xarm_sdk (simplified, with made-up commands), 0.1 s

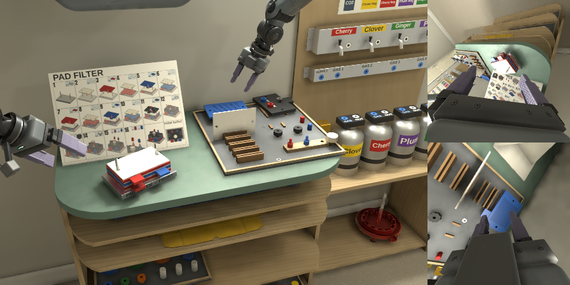R 376 -324 175, 8 44 -89, 53 74 42, 48. L -138 175 244, 41 -54 -73, 35 84 -43, 94. Base. Camera -954 -77 735, 85 -9 -51, -12 -99 -1
right.set_servo_cartesian([375.8, -324.5, 175.2, 155.1, -9.9, 149.1])
right.set_gripper_position(437)
left.set_servo_cartesian([-138.5, 175.1, 243.6, -149.8, 32.1, 174.7])
left.set_gripper_position(850)
base.move(0.0, 0.0, 0.0)

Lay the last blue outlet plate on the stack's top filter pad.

right.set_servo_cartesian([377.1, -325.6, 161.6, 159.4, -6.7, 155.5])
left.set_servo_cartesian([-138.5, 175.2, 243.6, -149.8, 32.1, 174.6])
base.move(-0.1, 0.1, 0.0)
